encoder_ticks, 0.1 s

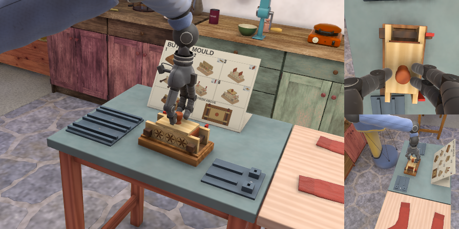R joints -12 118 -2 103 -69 23 123, 578 -721 126, -1 1 -100, 98 -22 -1, 36, tips 0 -30 176, 15 28 178, -15 28 178. Torso joints 573. Base. Camera -415 -999 652, 85 26 -45, 32 -95 7
1912,3393,2029,3224,1261,2315,3446,36,0,-30,176,15,28,178,-15,28,178,573,0,0,2048

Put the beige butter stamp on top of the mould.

1913,3394,2030,3224,1260,2317,3445,38,0,-32,176,15,29,178,-15,30,178,573,0,0,2048
